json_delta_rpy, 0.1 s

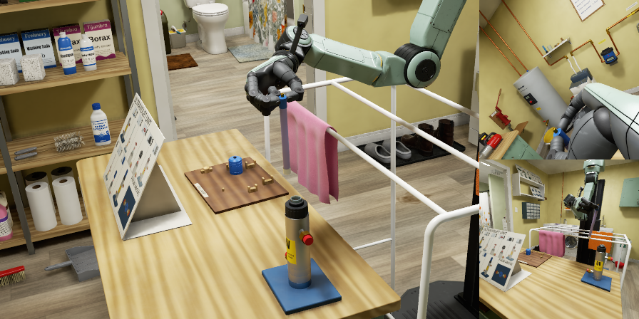R 688 200 423, -1 94 -33, 100 1 -1, 2, tips 24 40 128, 24 69 130, 8 54 76, -13 52 67. Camera 1108 1253 830, -26 -87 -42, -94 32 -8

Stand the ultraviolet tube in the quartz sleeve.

{"arm": {"position": {"x": 0.3, "y": 16.5, "z": 3.1}, "rotation": {"roll": 1.6, "pitch": -0.3, "yaw": -0.3}, "grip": 0.00}}
